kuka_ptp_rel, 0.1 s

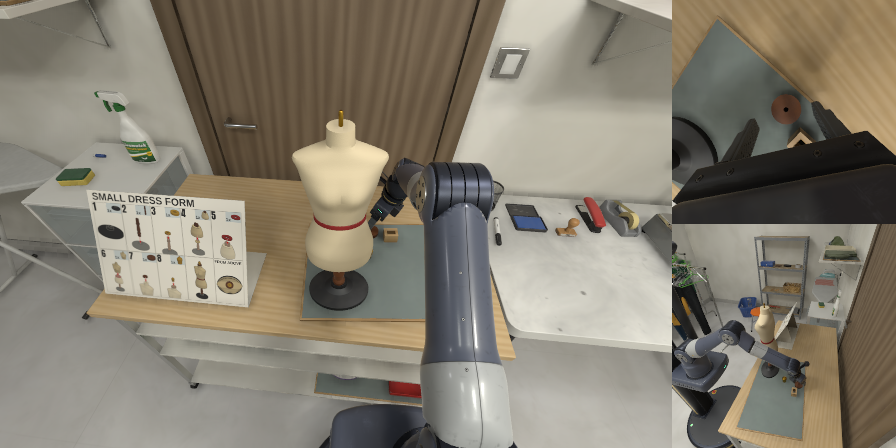R joints -2 65 50 21 56 110, 703 94 877, 15 31 -94, 88 -47 -1, 78. Torso joints 528. Base. Head 5 46. Camera 23 161 1555, 69 6 -72, 9 -100 0

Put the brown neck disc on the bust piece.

PTP_REL {A1 -0.02, A2 0.16, A3 0.06, A4 0.06, A5 -0.21, A6 -0.08}
